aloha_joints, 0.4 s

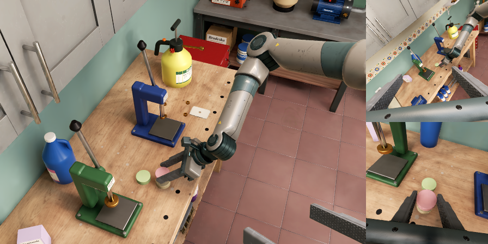R joints 33 64 -71 111 5 -64 -84, 582 -473 66, 65 -30 -70, -42 -91 0, 51. L joints 64 26 -28 138 -101 88 6, 478 1 558, 32 -80 -50, -94 -19 -29, 128. Torso joints 800. Camera 685 183 1031, -17 -66 -73, -97 26 0
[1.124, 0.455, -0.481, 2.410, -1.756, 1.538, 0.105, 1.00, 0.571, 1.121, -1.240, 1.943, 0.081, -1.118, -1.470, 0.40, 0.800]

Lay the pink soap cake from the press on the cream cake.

[1.123, 0.455, -0.481, 2.411, -1.757, 1.538, 0.105, 1.00, 0.547, 1.092, -1.246, 1.883, 0.046, -1.082, -1.452, 0.32, 0.800]
